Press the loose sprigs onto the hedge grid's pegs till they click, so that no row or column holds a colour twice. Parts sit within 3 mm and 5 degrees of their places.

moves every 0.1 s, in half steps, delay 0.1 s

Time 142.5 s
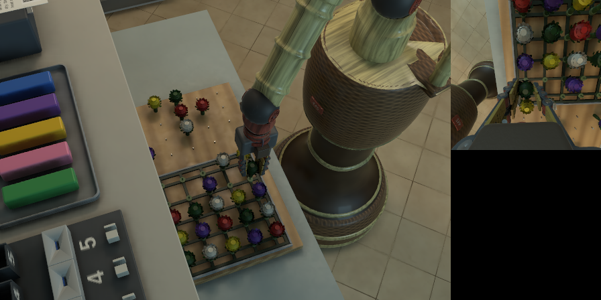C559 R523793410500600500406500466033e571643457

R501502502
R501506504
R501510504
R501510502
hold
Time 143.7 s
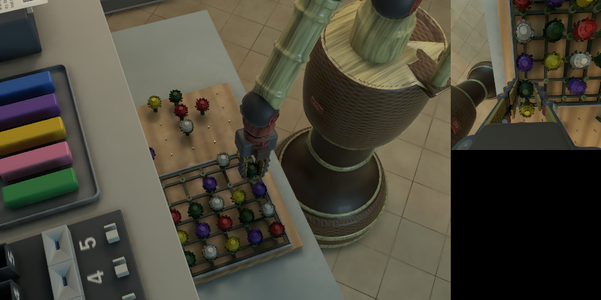C559 R524796410500600500406500466033e570645456

R501512502
R501502504
R503492505
R503490505
R503488505500500500490
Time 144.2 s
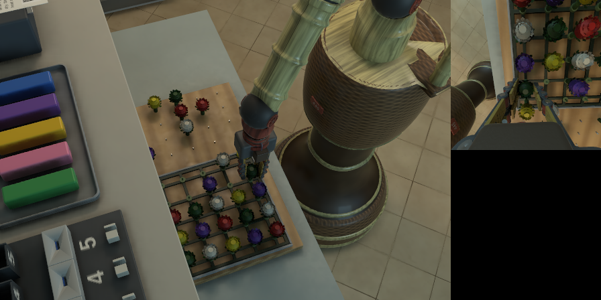C559 R523798410500600500406500466033e569646455

hold
hold
hold
hold
hold
R503492505500500500510
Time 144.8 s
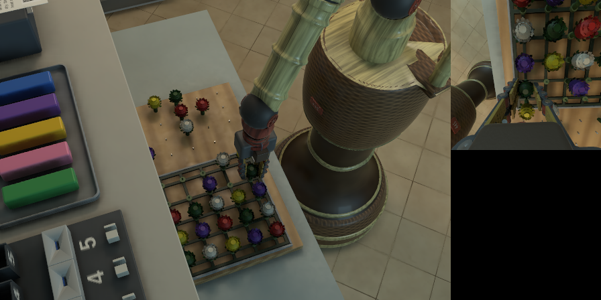C559 R523797410500600500406501466033e570645456

R503492505500500500509
R503494505
hold
hold
hold
R498492500
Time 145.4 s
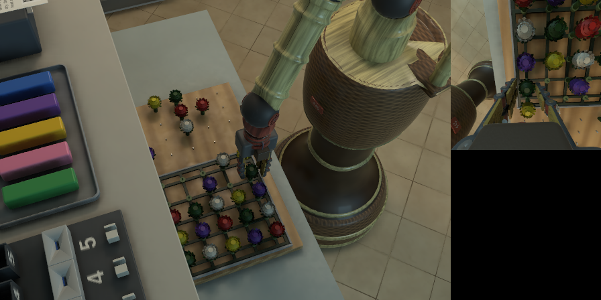C559 R524797410500600500406501466042e570645456

R498480500
R499460504
R498442510
R488436526
R468454556
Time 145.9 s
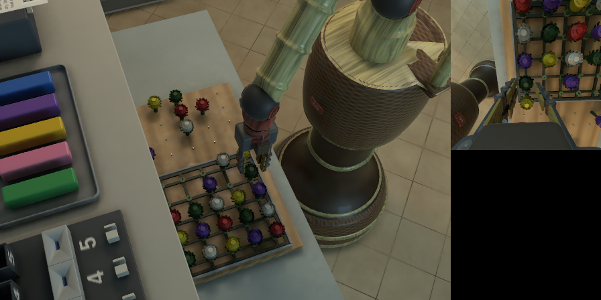C559 R523788411500600500406500466042e572641459

R451476583
R443490593500500500500
R442494595
R446496596
R447498594
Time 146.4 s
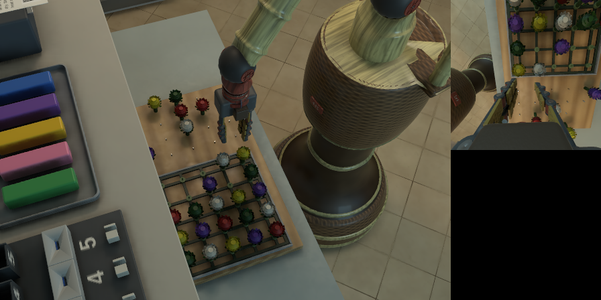C559 R510784432501600499406500466042e570637470

R445498594
R442502595
R444506596
R448512590
R458520574
